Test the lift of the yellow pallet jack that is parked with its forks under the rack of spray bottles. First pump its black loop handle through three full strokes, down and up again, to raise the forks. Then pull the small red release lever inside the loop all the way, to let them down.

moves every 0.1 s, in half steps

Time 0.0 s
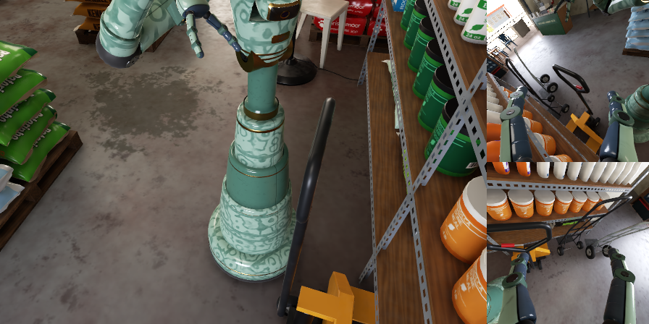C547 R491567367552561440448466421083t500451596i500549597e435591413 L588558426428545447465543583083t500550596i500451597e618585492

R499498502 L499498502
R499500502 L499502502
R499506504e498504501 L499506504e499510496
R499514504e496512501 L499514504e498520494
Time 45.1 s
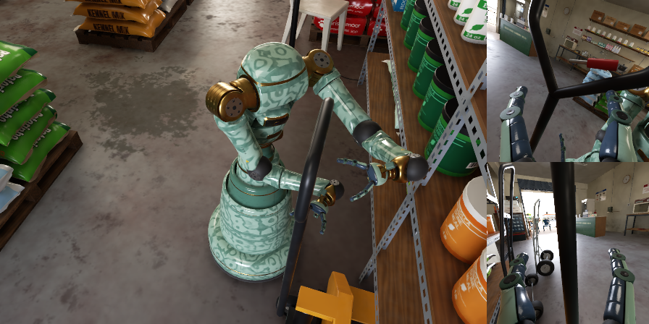C547 R545711384440486422421500561083t500450596i500549597e513717441 L563657381402500478480466592083t500549597i500451597e596683447

L543490567
L529490556
L516492541
L508494527
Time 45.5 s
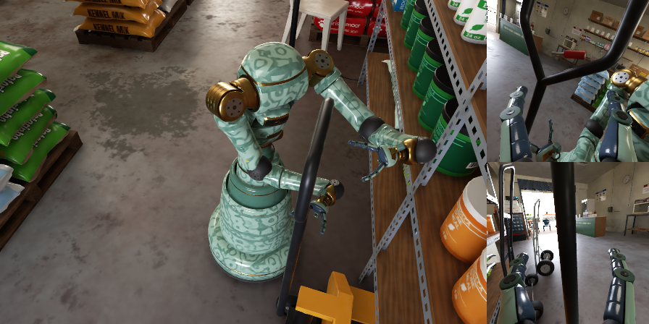C547 R545711384440486422421500561083t500450596i500549597e513717441 L571655393402500478480466592083t500550597i500451597e603686456

L502498514
hold
L496498501
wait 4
L498498499
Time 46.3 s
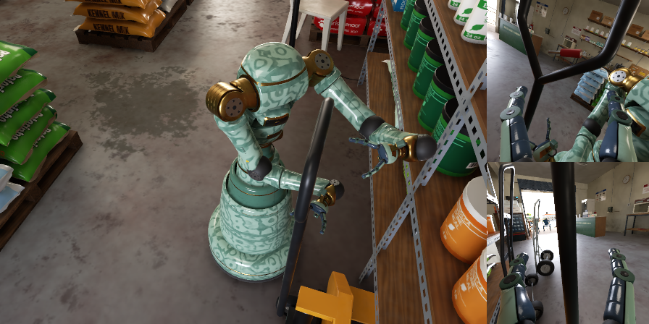C547 R545711384440486422421500561083t500450596i500549597e513717441 L571655394402500479480466592083t500550597i500451597e603687457

hold
L496498501
hold
hold
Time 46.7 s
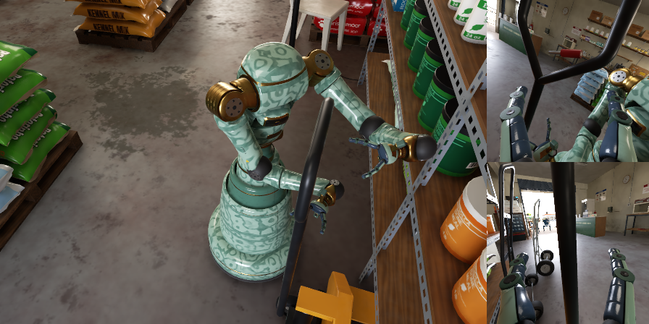C547 R545711384440486422421500561083t500450596i500549597e513717441 L571655394402500479480466592083t500550597i500451597e603687457

hold
hold
hold
hold
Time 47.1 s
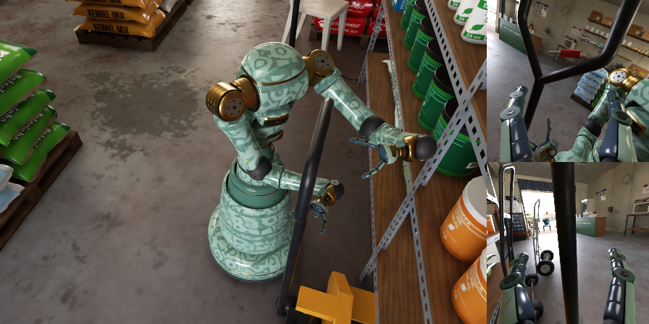C547 R545711384440486422421500561083t500450596i500549597e513717441 L571655394402500479480466592083t500550597i500451597e603687457

done
